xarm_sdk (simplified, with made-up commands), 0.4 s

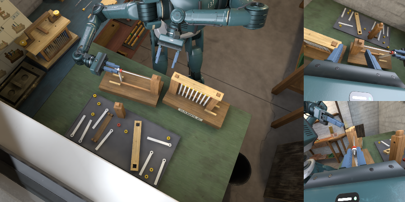R 260 -431 1020, 53 85 1, 85 -53 -2, 15. L 327 -203 1101, 63 -40 -66, -52 -85 2, 68. Base. Camera 825 -390 1907, -37 10 -92, 22 98 1
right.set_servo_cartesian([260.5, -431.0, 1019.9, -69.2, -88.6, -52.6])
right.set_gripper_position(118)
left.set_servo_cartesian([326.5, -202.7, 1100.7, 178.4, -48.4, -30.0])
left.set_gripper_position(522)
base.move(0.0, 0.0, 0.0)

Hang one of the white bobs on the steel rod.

right.set_servo_cartesian([269.3, -417.1, 1020.2, -69.7, -88.6, -52.3])
right.set_gripper_position(0)
left.set_servo_cartesian([326.6, -202.7, 1100.7, 178.4, -48.4, -30.1])
base.move(0.0, 0.1, 0.0)
